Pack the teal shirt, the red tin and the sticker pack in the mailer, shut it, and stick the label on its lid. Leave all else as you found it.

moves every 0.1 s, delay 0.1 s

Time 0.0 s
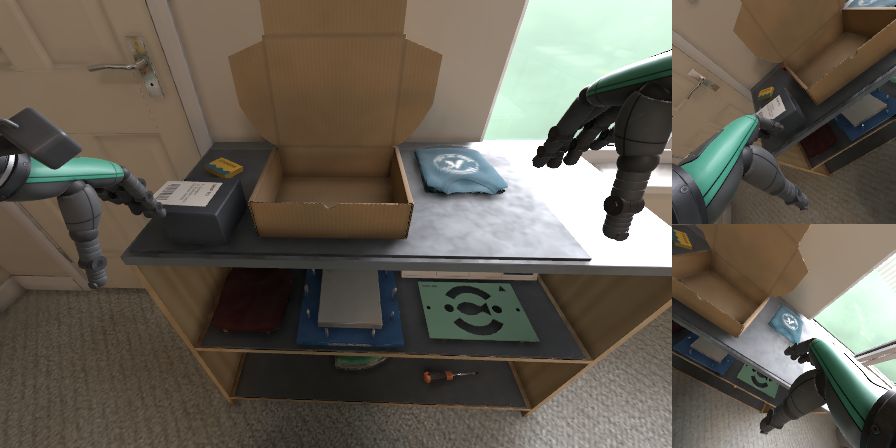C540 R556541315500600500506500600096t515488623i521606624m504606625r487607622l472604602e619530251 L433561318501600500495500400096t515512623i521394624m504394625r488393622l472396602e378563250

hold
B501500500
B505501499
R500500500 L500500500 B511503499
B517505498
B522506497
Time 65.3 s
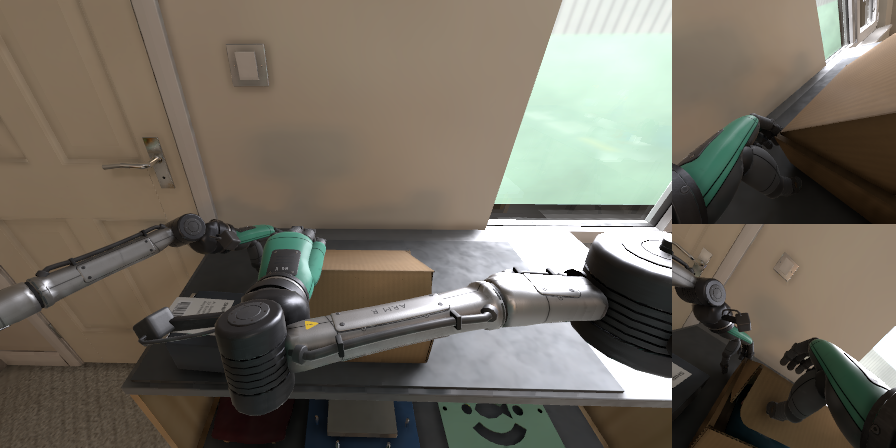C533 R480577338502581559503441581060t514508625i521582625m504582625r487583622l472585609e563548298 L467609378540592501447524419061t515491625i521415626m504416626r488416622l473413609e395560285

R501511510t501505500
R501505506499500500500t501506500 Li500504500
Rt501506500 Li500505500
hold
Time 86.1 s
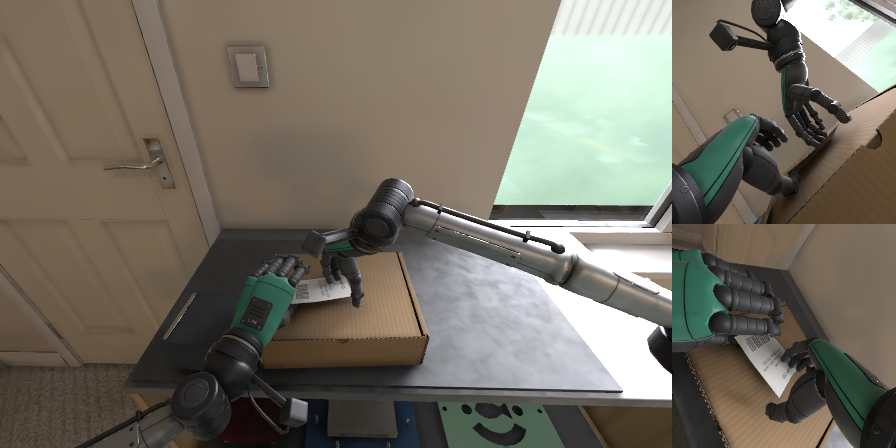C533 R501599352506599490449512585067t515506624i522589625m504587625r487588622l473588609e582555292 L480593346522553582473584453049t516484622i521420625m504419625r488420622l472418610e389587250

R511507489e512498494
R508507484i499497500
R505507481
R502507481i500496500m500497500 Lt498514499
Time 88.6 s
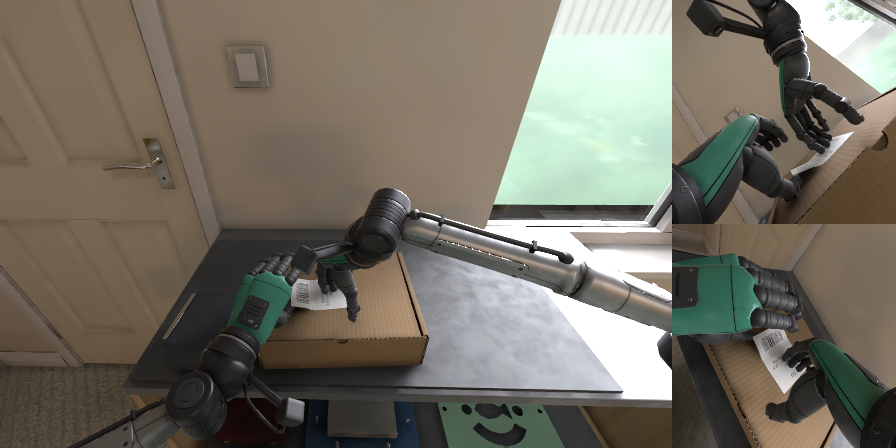C533 R499599344506599490450512586068t515506624i521591625m504588625r487588622l473588609e583555291 L478592346522553582473584453057t516491622i521420625m504419625r488420622l472418610e388586250

L494502497t498505500
Ri500502500 L494502497
Ri500501500m500501501 L494502497t499504500
Ri501500500 L495502497t499503500
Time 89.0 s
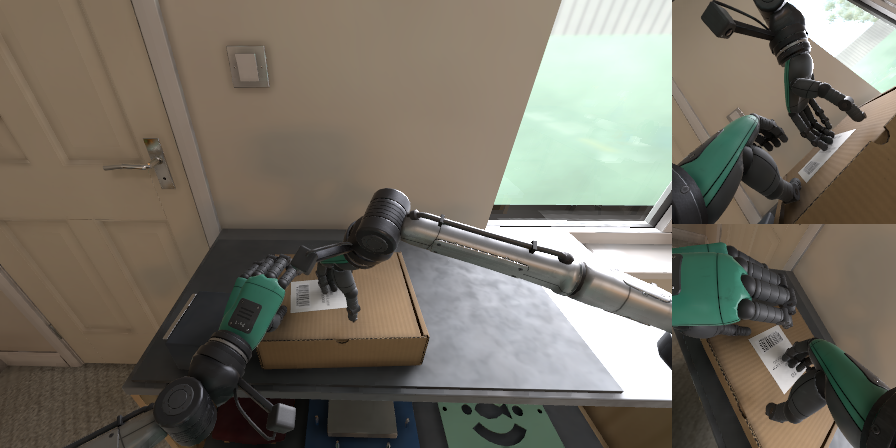C533 R499599344506599490450512586068t515506624i521591625m504588625r487588622l473588609e584555291 L476592344522553582473584453058t514493622i521420625m504419625r488420622l472418610e386584248

Ri500499500 L495502498t499502500
Rm501502500 Lt499502500
Ri500499500 Lt499501500
Ri500498500 Lt500501500
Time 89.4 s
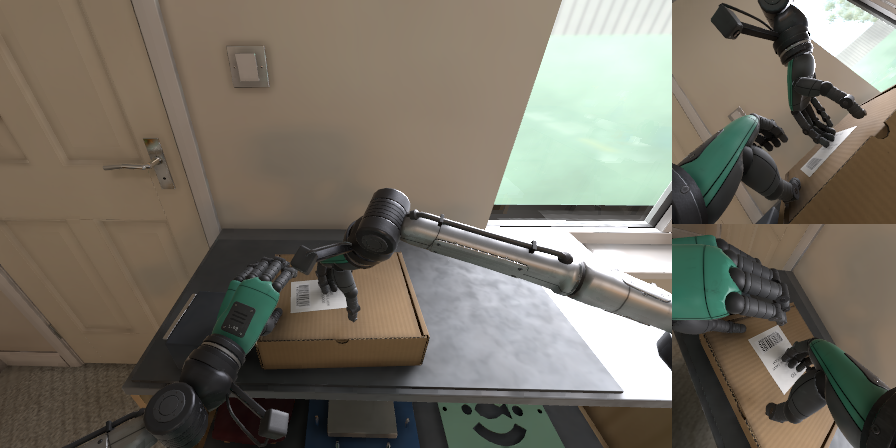C533 R499599344506599490450512586067t515506624i521591625m504587625r487588622l473588609e584555291 L475592343522553582473584453057t514492622i521420625m504419625r488420622l472418610e384582247

Ri500497500 Lt500500501
Lt500499500
Ri499496501 Lt500498500
Ri499495501m500503501
L499500500500499498500t501497502
Ri499495501 L496499498500498494500
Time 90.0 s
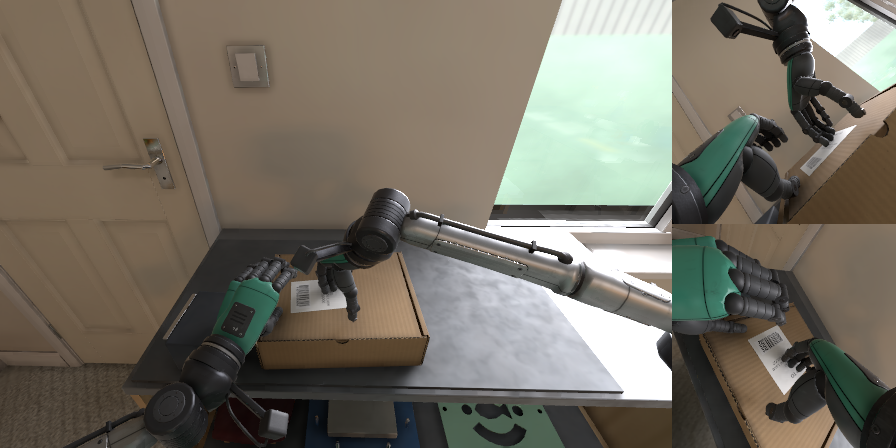C533 R499599344506599490450512586067t515506624i521590625m504587625r487588622l473588609e584555291 L475592343522553582473584453055t514489622i521420625m504419625r488420622l472418610e385582247

Ri499494500 L492498496501496489500
L488497495502494484500
Ri500494500 L487498495502494482500
Ri500496500 L488500495501494483500
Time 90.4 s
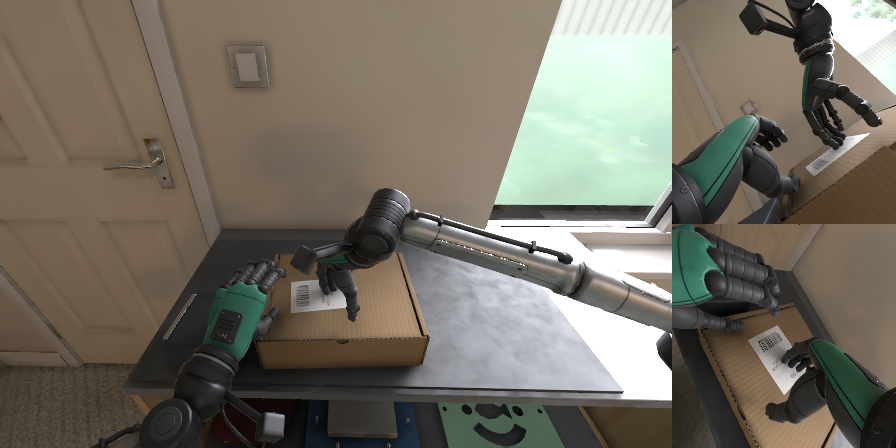C533 R499599344506599490450512586066t515506624i520586625m504588625r487588622l473588609e584555291 L471591341525548584491588453053t515487624i521420625m504419625r488420622l472418610e385584243

R502506499m499502501 L489504496501495485500e505509486
Ri500498500 L491507497501495488500
R500506496 L494507498501497492500
R497505489i501501500 L498504499
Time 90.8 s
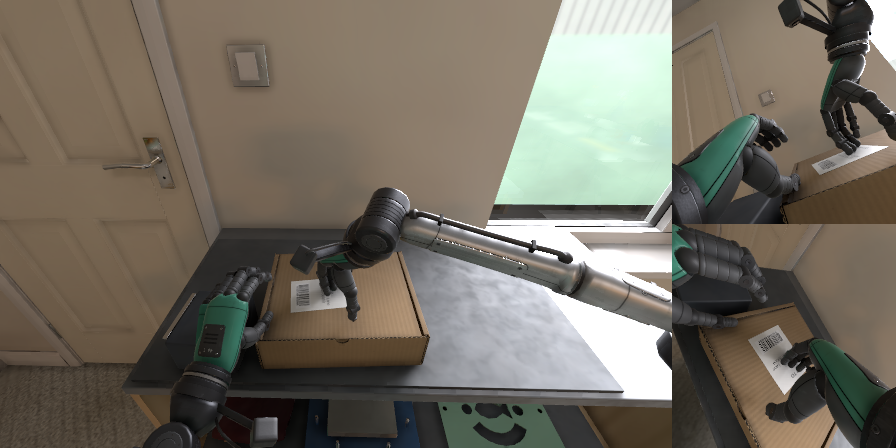C533 R499599344506599490450512586064t515506624i520584625m504588625r487588622l473588609e584555291 L467592339528542586509588454052t515487624i521420625m504419625r488420622l472418610e386587237

R492505484i501502500
R485505484i500503500
R478505488m501499501e485499507 Lt499504500
R473505491m502499501
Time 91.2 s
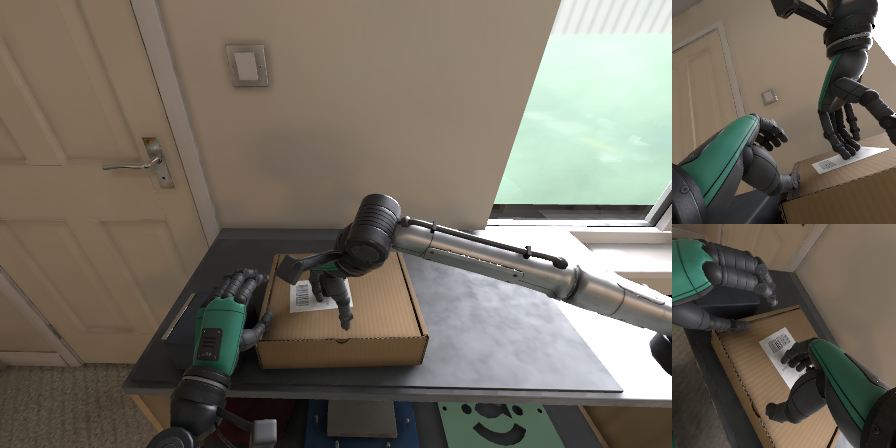C533 R494599339507599490450512586066t515506624i521586625m503588625r487588622l473588609e582555291 L466592339529540587513588455050t516484624i521420625m504419625r488420622l472418610e386587236

R473505497i501502500
R476504504 Lt498505500
R482504512
R489504520i500502500m501505501 Lt498506500
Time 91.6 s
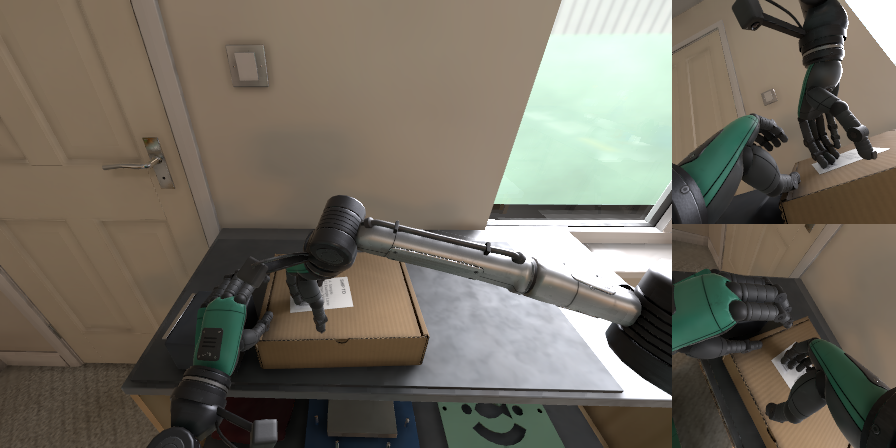C533 R485599339507599489450513586063t515506624i521585625m504585625r487588622l473588609e574555295 L466592339529540587513588455050t516485624i521420625m504419625r488420622l472418610e387587237

R497505524i500504500
R506505523m500506501
R515505518i500505500m500507501
R524505511i500505500m499507501 Lt497506500
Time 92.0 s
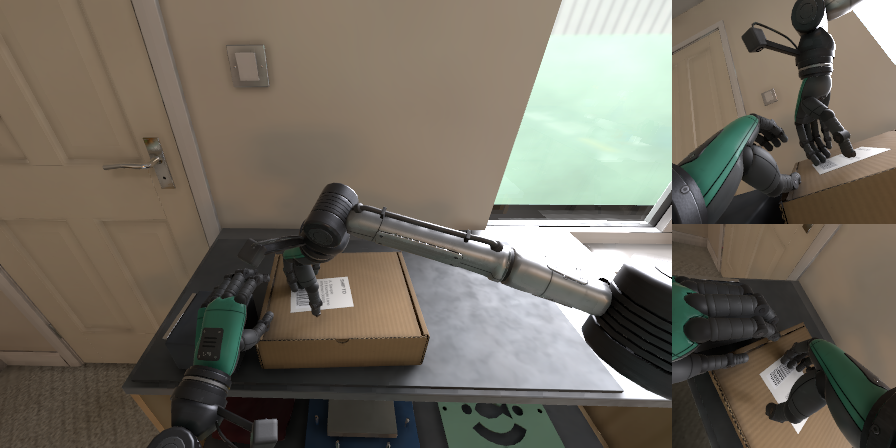C533 R484599348507599489449513585064t515506624i521586625m505585625r487588622l473588609e569554296 L466592339529540587513588455051t516485624i521420625m504419625r488420622l472418610e387587237

R527506503m499506501
R525506494e523501492
R516506488i499499500m498502501e517499494
R502506486i500498500 Lt496506499
